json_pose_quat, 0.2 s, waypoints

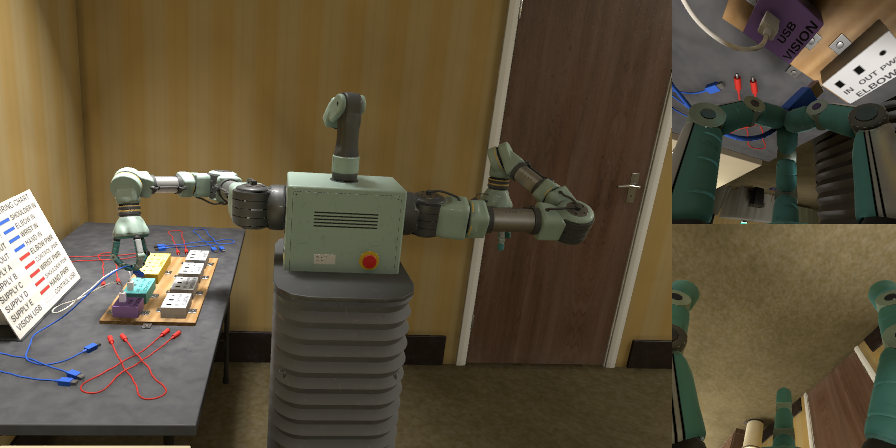R 232 -475 273, 0 0 -100, 100 0 0, 142, tips 0 -82 147, 71 41 147, -71 41 147. L 189 541 151, -27 -11 -96, 88 -42 -20, 1, tips 0 9 130, 8 -2 133, -8 -2 133. Base. Camera -1246 154 719, 96 -11 -27, -9 -99 7
{"right": {"position": [0.232, -0.475, 0.273], "rotation": [0.001, -0.707, -0.708, 0.001], "gripper": 0.142, "thumb": [0.000, -0.082, 0.147], "index": [0.071, 0.041, 0.147], "middle": [-0.071, 0.041, 0.147]}, "left": {"position": [0.189, 0.541, 0.151], "rotation": [0.025, -0.831, -0.537, 0.145], "gripper": 0.001, "thumb": [0.000, 0.009, 0.130], "index": [0.008, -0.002, 0.133], "middle": [-0.008, -0.002, 0.133]}, "base": [0.000, 0.000, 0.000]}

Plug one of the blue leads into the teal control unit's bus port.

{"left": {"position": [0.241, 0.545, 0.150], "rotation": [0.105, -0.774, -0.602, 0.166], "gripper": 0.000, "thumb": [0.000, 0.006, 0.129], "index": [-0.003, 0.002, 0.126], "middle": [0.003, 0.002, 0.125]}}
